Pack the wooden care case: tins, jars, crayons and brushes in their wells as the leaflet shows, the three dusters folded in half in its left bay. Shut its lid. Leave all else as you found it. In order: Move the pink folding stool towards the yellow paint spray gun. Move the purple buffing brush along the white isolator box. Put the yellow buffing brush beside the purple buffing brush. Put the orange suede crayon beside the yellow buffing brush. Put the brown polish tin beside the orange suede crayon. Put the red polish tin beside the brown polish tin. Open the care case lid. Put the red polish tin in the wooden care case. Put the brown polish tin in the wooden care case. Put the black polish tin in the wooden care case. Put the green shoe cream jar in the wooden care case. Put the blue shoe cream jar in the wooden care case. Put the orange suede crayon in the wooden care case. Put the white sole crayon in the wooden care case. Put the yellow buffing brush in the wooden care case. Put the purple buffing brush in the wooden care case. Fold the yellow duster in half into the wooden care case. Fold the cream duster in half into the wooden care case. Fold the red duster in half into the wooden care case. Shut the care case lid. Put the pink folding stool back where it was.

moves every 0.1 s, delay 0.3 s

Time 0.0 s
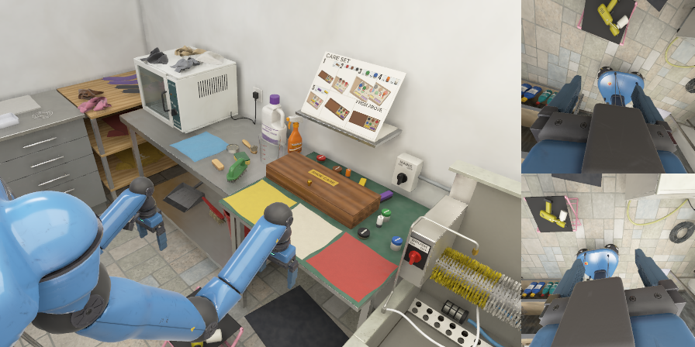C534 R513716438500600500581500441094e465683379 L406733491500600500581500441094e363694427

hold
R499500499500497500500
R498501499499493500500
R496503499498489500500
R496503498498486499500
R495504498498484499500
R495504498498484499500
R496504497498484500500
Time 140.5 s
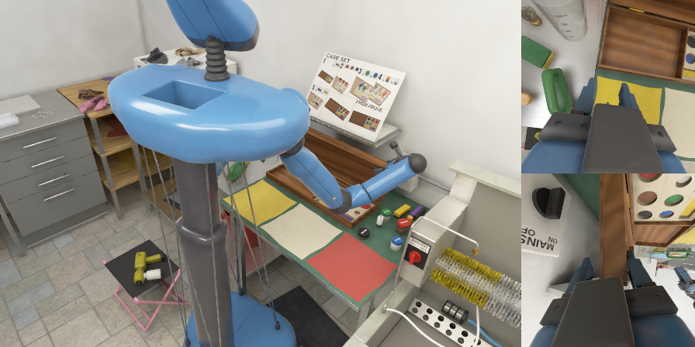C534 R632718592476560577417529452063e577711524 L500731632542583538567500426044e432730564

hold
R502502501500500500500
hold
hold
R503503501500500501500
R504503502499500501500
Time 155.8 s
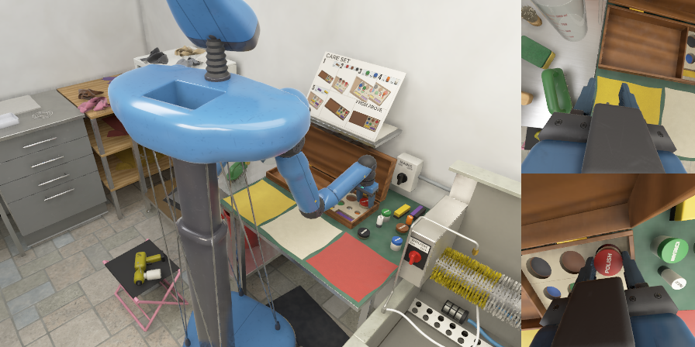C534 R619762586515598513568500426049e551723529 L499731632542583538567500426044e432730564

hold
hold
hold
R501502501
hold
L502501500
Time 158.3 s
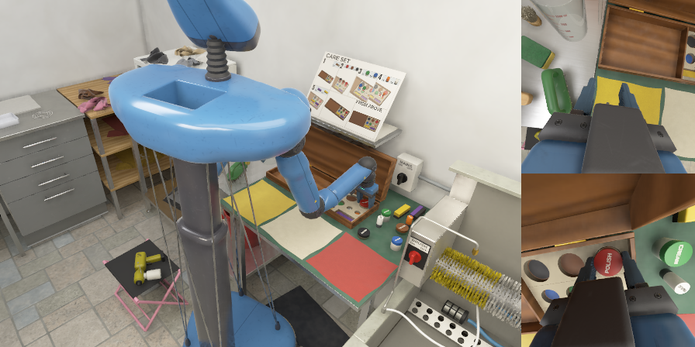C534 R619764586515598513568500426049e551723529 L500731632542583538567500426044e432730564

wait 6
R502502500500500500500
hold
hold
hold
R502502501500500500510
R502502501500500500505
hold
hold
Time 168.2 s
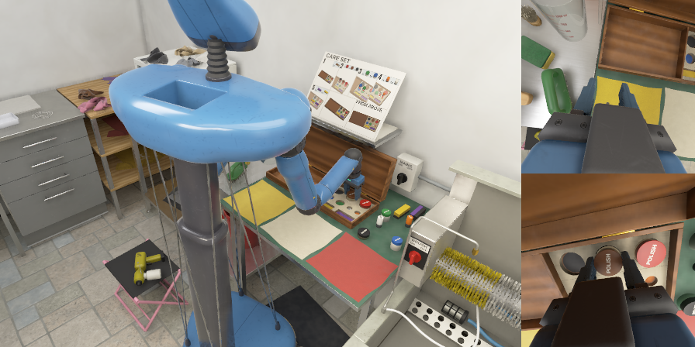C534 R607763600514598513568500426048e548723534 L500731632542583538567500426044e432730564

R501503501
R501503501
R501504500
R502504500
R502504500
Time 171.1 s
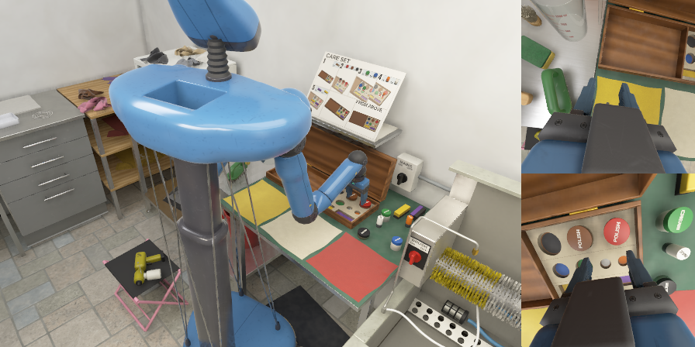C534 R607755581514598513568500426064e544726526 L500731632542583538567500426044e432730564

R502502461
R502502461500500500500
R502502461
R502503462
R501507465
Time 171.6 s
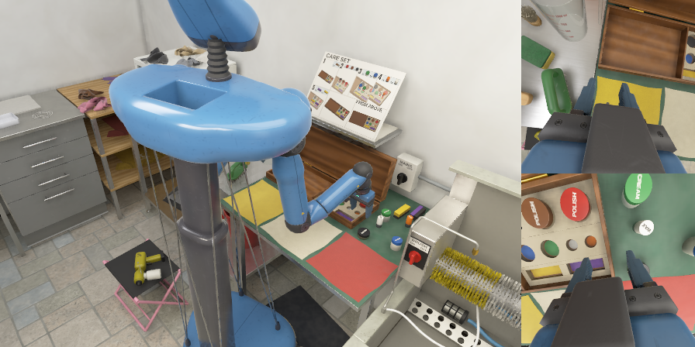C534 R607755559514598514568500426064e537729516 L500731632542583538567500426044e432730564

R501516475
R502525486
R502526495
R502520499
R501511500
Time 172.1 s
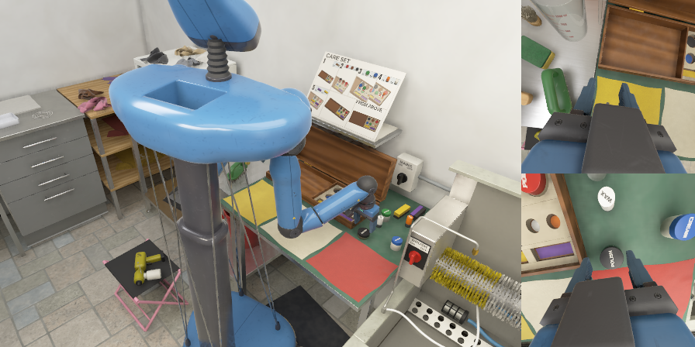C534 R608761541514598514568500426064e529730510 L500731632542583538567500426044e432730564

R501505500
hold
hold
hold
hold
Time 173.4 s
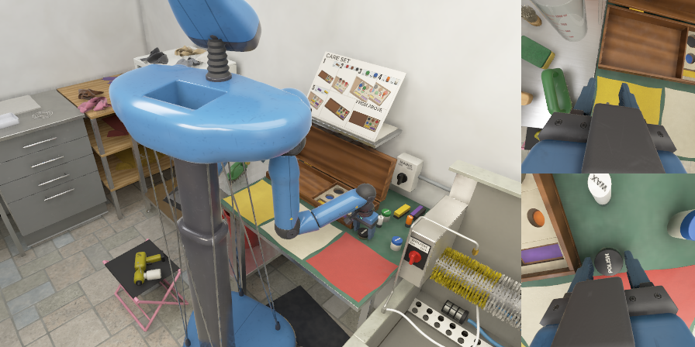C534 R608766540515598514568500426058e527730509 L500731632542583538567500426044e432730564

R501501500
R501501500500500500494
hold
hold
hold
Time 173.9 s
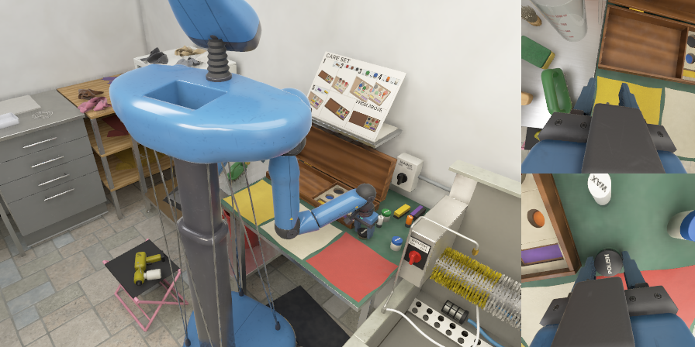C534 R608766540515598514568500426049e527730509 L500731632542583538567500426044e432730564

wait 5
R501490500
R501479502
R500473507
R499474515
R497484527
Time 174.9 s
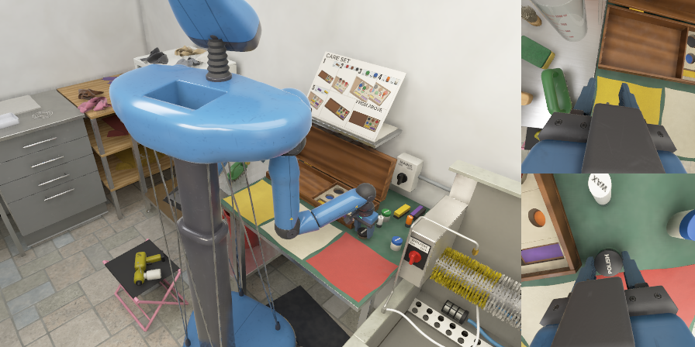C534 R608765540515598514568500426049e527730509 L500731632542583538567500426044e432730564

R495496537
R494501541
R494501542
R494501541
R494501541
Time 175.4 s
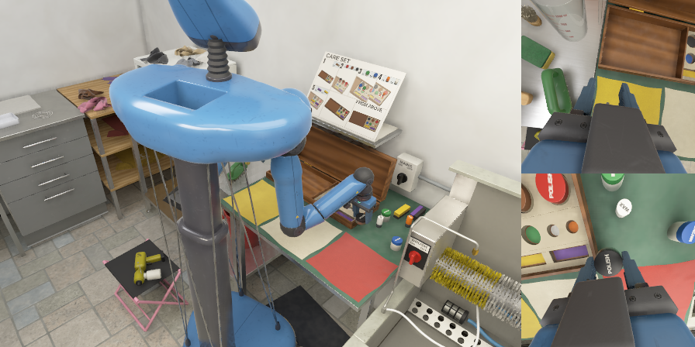C534 R606754551515598513568499426049e533729512 L500731632542583538567500426044e431730564

R495501541
R495502541
R494502541
R494501541
R494501541
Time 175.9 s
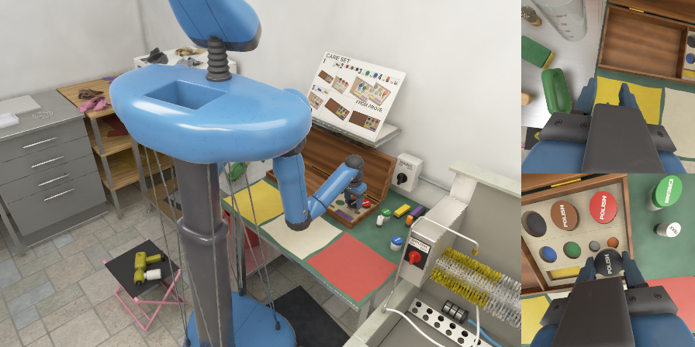C534 R601754574515598513568500426049e538728519 L500731632542583538567500426044e431730564

R494501541
R494501541
R495502540
R496507535
R496512528
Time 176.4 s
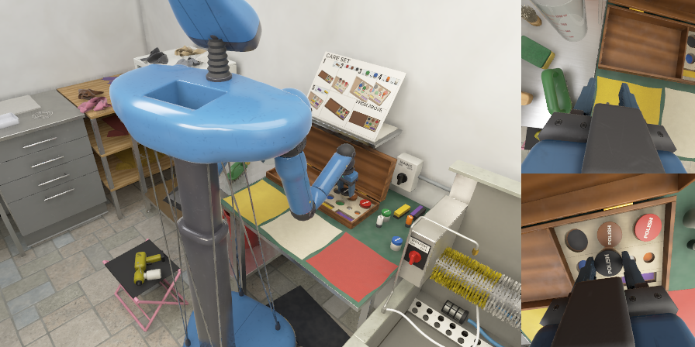C534 R597754597515598513568500426049e543725531 L500731632542583538567500426044e431730564

R498516517
R500517507
R502511501
hold
hold
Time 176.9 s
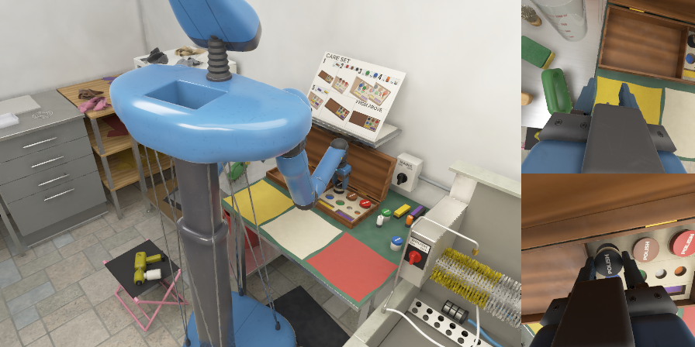C534 R594758614515598513568500426049e545721541 L500731632542583538567500426044e431730564

R501501500
hold
hold
hold
R501502501
R502504501
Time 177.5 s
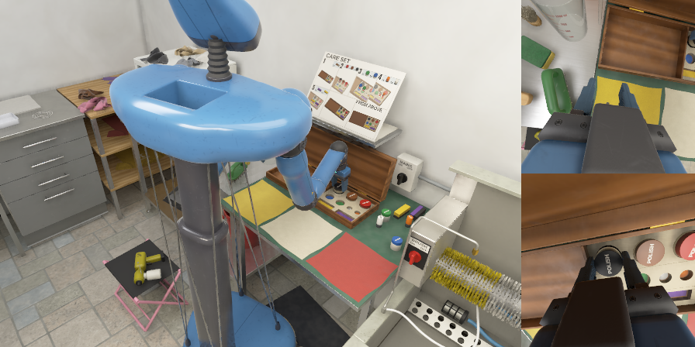C534 R594761614515598514568500426049e545722540 L500731632542583538567500426044e431730564

R502504500
R501503500
R501503500
R501503501
R501504500
hold
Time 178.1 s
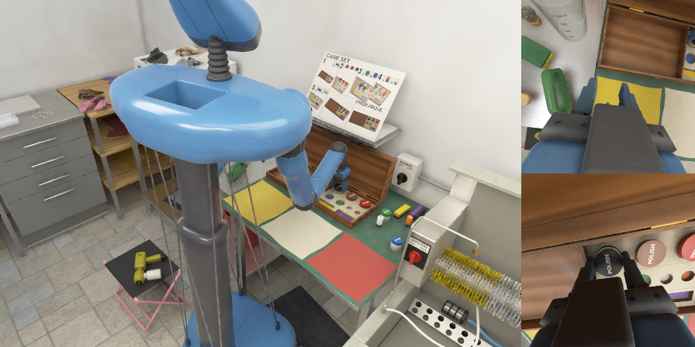C534 R594762614515598514568500426049e545722540 L500731632542583538567500426044e431730564

R502503500
R502504501
hold
R501503500
R501503500
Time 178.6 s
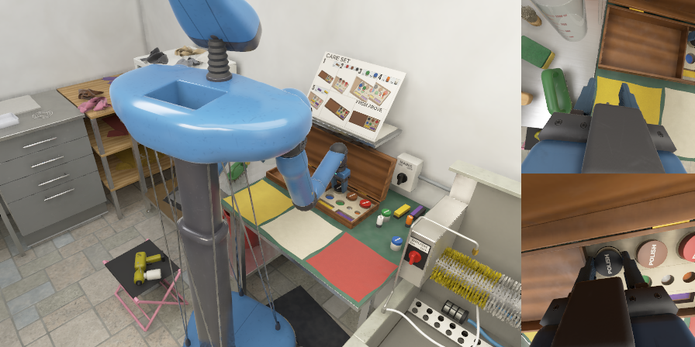C534 R594763614515598514568500426049e544722540 L500731632542583538567500426044e431730564

R501504500
hold
R501503500
hold
hold
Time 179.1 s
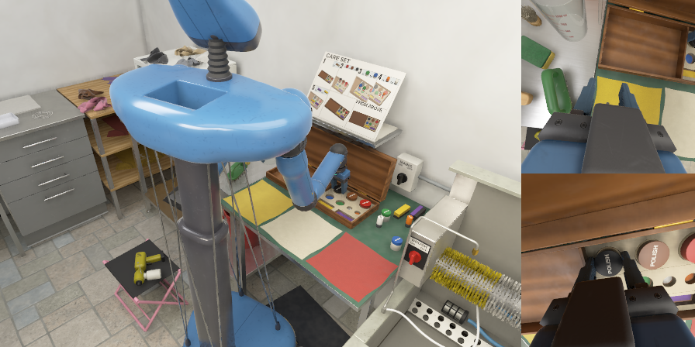C534 R594764614515598514568500426049e544722540 L500731632542583538567500426044e431730564

R501502500500500500510
R501502500500500501505
hold
R502502501500500500500
hold
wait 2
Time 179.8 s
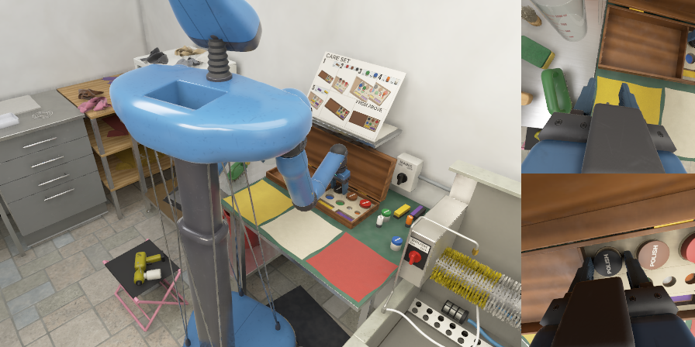C534 R594765613514598514568500426059e544722539 L500731632542583538567500426044e431730564

hold
hold
hold
hold
hold
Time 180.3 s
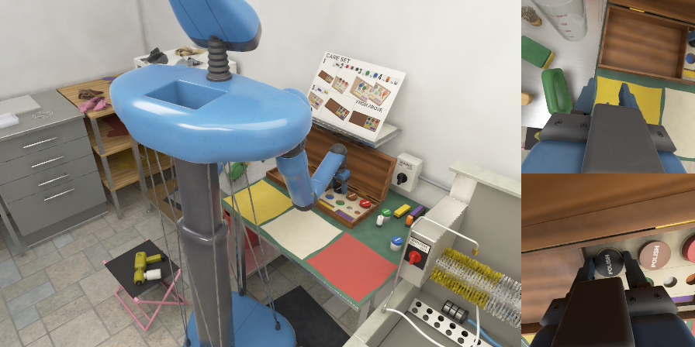C534 R594765614515598514568500426054e544722540 L499731632542583538567500426044e431730564

R501491500
R502479499
R507474494
R513475488
R521485480
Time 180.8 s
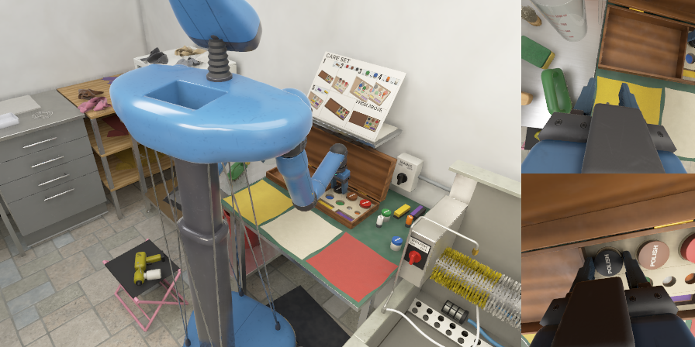C534 R594763614515598514568500426054e544722540 L500731632542583538567500426044e431730564

R528496473
R530502469
R530502469
R530502469
R529502469
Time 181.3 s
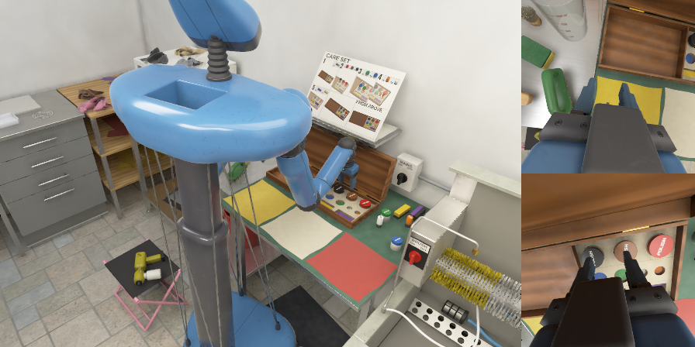C534 R602753605515598514568500426054e548722538 L500731632542583538567500426044e431730564

R529502470
R530501470
R531501469
R530502469
R530502470
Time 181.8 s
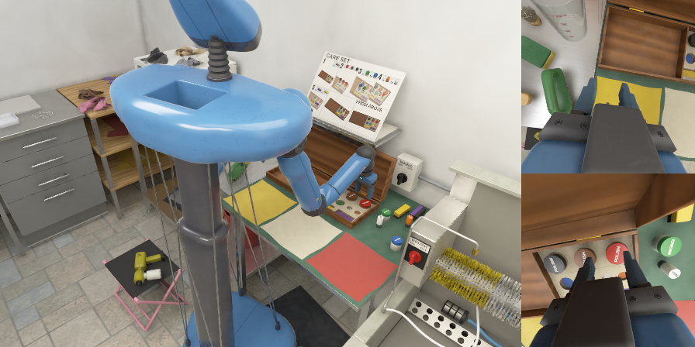C534 R620753586515598514568500427054e554722531 L500731632542583538567500426044e431730564

R529503471
R522513478
R514523486
R507525494
R503521499
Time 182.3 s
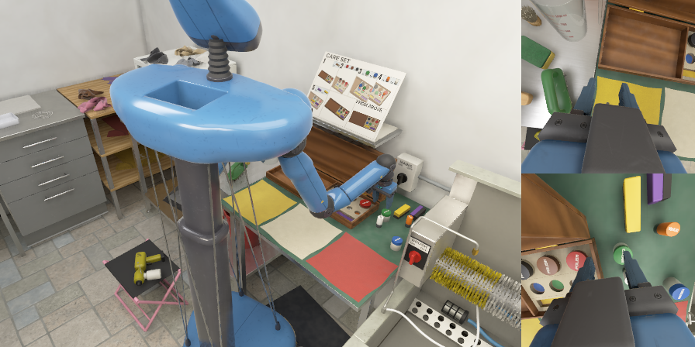C534 R634753571515598514568500427054e560721527 L500731632542583538567500426044e431730564

R501513500
hold
hold
hold
R501501501500500500494
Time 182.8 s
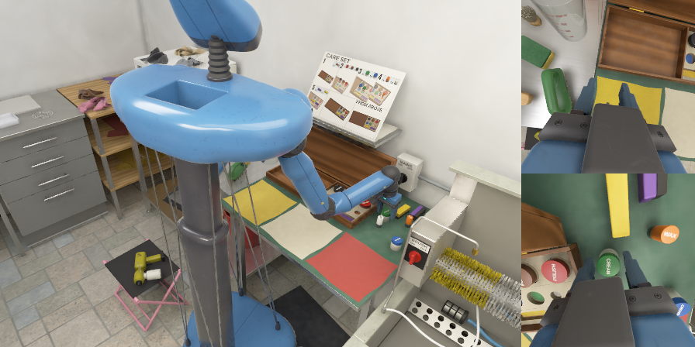C534 R638763567515598514568500427054e560721525 L500731632542583538567500426044e431730564

hold
hold
hold
hold
R502502500500500501494
hold
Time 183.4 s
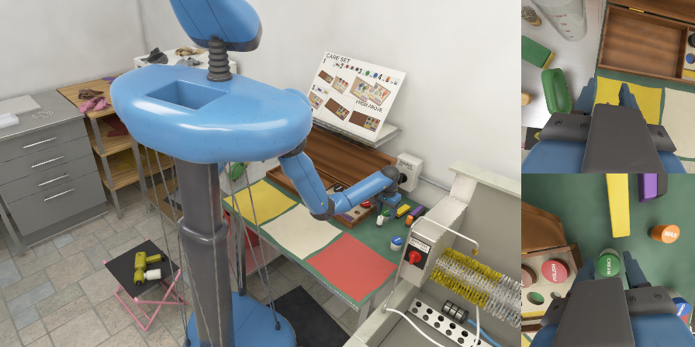C534 R637763567515598514568500426048e559721525 L500731632542583538567500426044e431730564

R502501501500500500494
R501501501
R501502500500500500494
hold
hold
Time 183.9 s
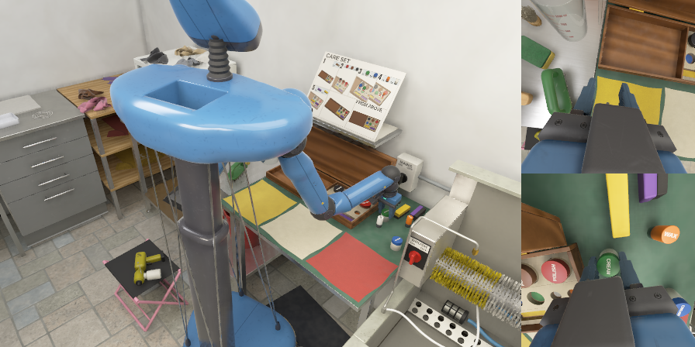C534 R638763567515598514568500426039e560721525 L500731632542583538567500426044e431730564

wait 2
R502492500
R501481501
R496474504
R490474507
R480483512
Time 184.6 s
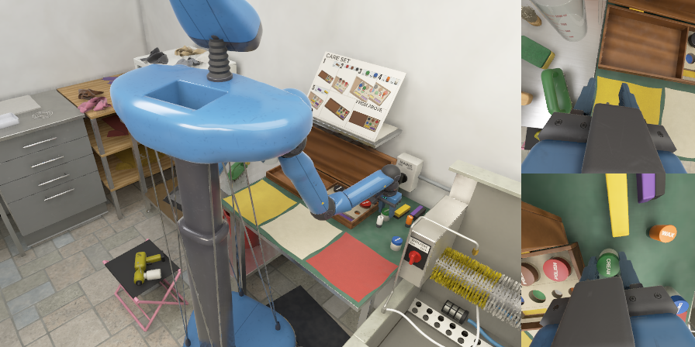C534 R638760567515598514568500426039e560721525 L500731632542583538567500426044e431730564

R471495516
R468501518
R468502518
R468502519
R468502519
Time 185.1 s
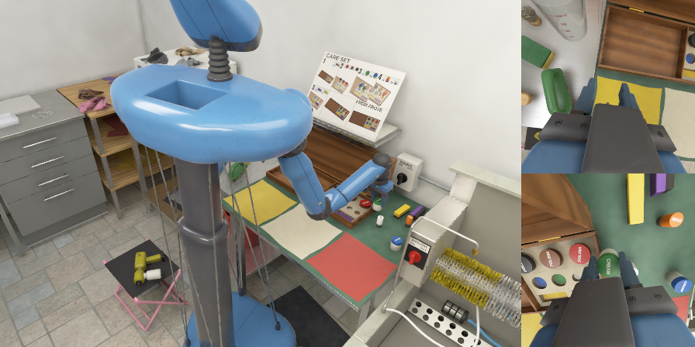C534 R625751574515598514568500426039e554723527 L500731632542583538567500426044e431730564

R468501518
R468501518
R467502518
R468502518
R472507516
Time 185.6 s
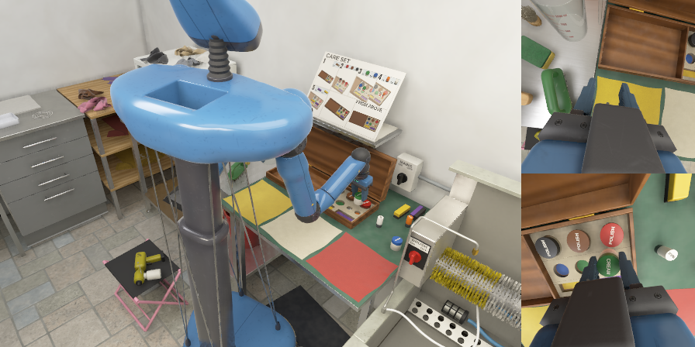C534 R608751583515598514568500426039e546725526 L500731632542583538567500426044e431730564

R479511513
R488516508
R496516503
R500510501
hold
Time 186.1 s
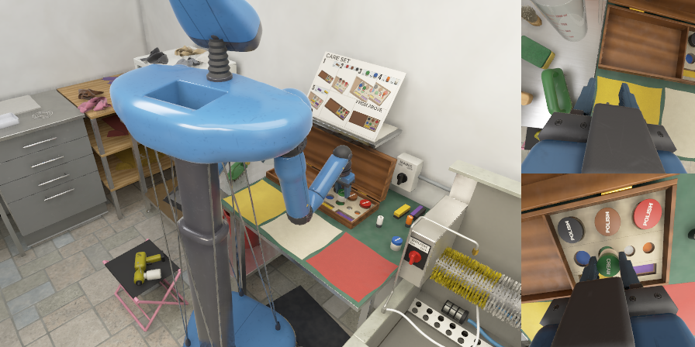C534 R592754591515598514568500426039e539727526 L500731632542583538567500426044e431730564

R501502500
hold
hold
hold
hold
R502503501
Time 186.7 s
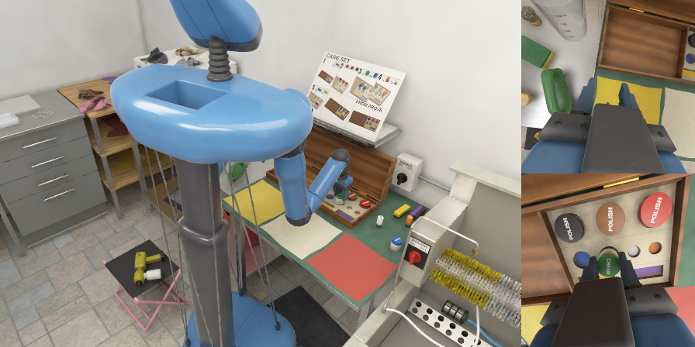C534 R592758591515598514568500426039e537728524 L500731632542583538567500426044e431730564

hold
R502503500
R502503500
R501503500
R501503500
R501503500
